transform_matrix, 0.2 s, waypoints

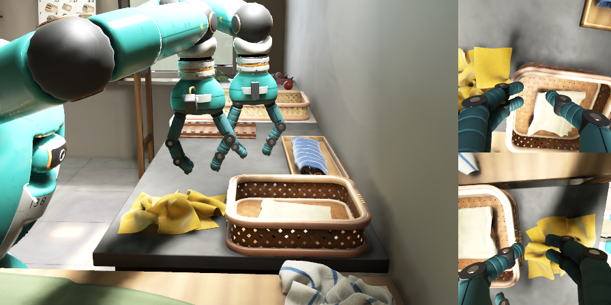R 470 -132 127, 4 -1 -100, -100 1 -4, 29, tips 0 -24 145, 12 23 147, -12 23 147. L 562 -17 123, 3 0 -100, 100 9 3, 30, tips 0 24 146, 12 -23 147, -12 -23 147. Base. Camera 554 -991 391, -4 96 -27, 100 4 0
right matrix: -0.006 -0.999 0.040 0.470 -1.000 0.005 -0.008 -0.132 0.008 -0.040 -0.999 0.127; gripper: 0.029; thumb: 0.000 -0.024 0.145; index: 0.012 0.023 0.147; middle: -0.012 0.023 0.147
left matrix: -0.086 0.996 0.033 0.562 0.996 0.087 0.000 -0.017 -0.003 0.032 -0.999 0.123; gripper: 0.030; thumb: 0.000 0.024 0.146; index: 0.012 -0.023 0.147; middle: -0.012 -0.023 0.147
base: 0.000 0.000 0.000

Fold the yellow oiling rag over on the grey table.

right matrix: -0.005 -1.000 0.019 0.429 -1.000 0.005 0.000 -0.107 0.000 -0.019 -1.000 0.121; gripper: 0.030; index: 0.012 0.022 0.146; middle: -0.012 0.022 0.147
left matrix: -0.128 0.992 0.015 0.547 0.992 0.128 0.000 -0.002 -0.002 0.015 -1.000 0.118; gripper: 0.029; middle: -0.012 -0.022 0.147
